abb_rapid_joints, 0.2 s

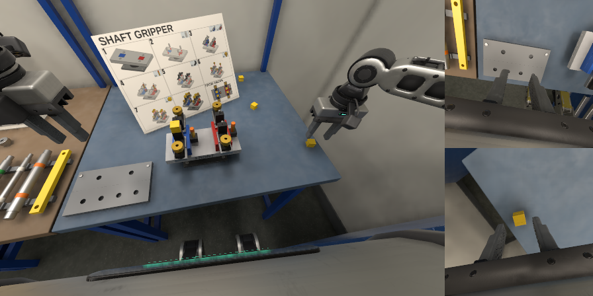R joints 80 73 -88 110 85 -84 49, 395 -341 58, 0 0 -100, 20 98 0, 45. L joints 101 72 -85 124 -79 100 -126, 344 284 187, 0 0 -100, 2 -100 0, 36. Torso joints 382. Base. Head -6 54. Camera 112 -7 425, 58 -6 -81, -10 -100 0
T_ROB_R: MoveAbsJ [80.5,72.6,-88.3,110.0,84.9,-84.1,49.0], vmax, fine, tool0;
T_ROB_R: g_MoveTo 45.5;
T_ROB_L: MoveAbsJ [101.0,71.9,-85.3,123.9,-78.6,100.5,-125.7], vmax, fine, tool0;
T_ROB_L: g_MoveTo 35.7;
Set_torso [382.1];
Set_base [0.0,0.0,0.0];
Set_head [-5.7,54.4];

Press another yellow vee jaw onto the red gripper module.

T_ROB_R: MoveAbsJ [80.3,72.7,-88.3,110.1,84.6,-83.8,49.3], vmax, fine, tool0;
Set_base [0.1,0.0,0.0];
Set_head [-5.7,54.2];
